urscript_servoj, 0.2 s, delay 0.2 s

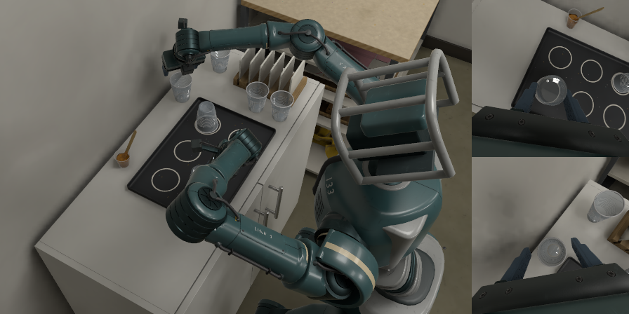R joints 109 15 -118 52 -91 76 76, 684 -221 922, 38 -33 -87, -64 -77 1, 80. L joints 128 20 -119 121 -96 69 109, 434 70 901, 49 9 -86, 18 -98 1, 51. Torso joints 263. Base. Camera 26 707 2002, 27 -54 -80, -88 -48 3
servoj([1.8943, 0.2639, -2.0621, 0.9133, -1.5879, 1.3234, 1.3315]) # right
rq_move(71) # right
servoj([2.2314, 0.3528, -2.0750, 2.1143, -1.6795, 1.1977, 1.9107]) # left
rq_move(138) # left
set_torso([0.263])
set_base([0.000, 0.000, 0.0000])

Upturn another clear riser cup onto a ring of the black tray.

servoj([1.8873, 0.2648, -2.0645, 0.9178, -1.5929, 1.3181, 1.3377]) # right
servoj([2.2242, 0.3472, -2.0858, 2.1188, -1.6943, 1.1894, 1.9242]) # left
rq_move(141) # left
set_base([0.000, 0.000, -0.0001])
